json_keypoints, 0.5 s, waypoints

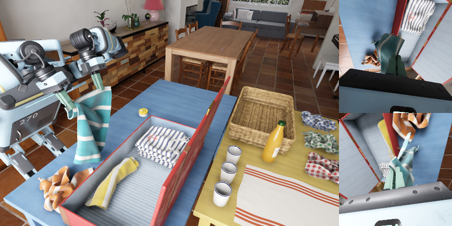R 495 -89 330, 42 15 -90, -91 2 -42, 4. L 491 77 331, 44 -15 -89, 90 4 44, 3. Base. Camera 1098 -534 740, -35 77 -54, 90 44 4
{"right": {"points": [444.7, -106.6, 437.6, 505.6, -88.8, 335.0, 483.7, -88.5, 324.9]}, "left": {"points": [438.3, 95.0, 437.4, 500.8, 77.8, 335.8, 480.4, 77.0, 325.9]}, "base": [0.0, 0.0, 0.000]}

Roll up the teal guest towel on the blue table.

{"right": {"points": [445.4, -106.3, 503.2, 528.9, -87.5, 418.5, 512.6, -86.6, 405.2]}, "left": {"points": [438.4, 98.0, 502.2, 523.5, 80.0, 418.9, 507.9, 78.7, 405.8]}, "base": [0.0, 0.1, 0.000]}
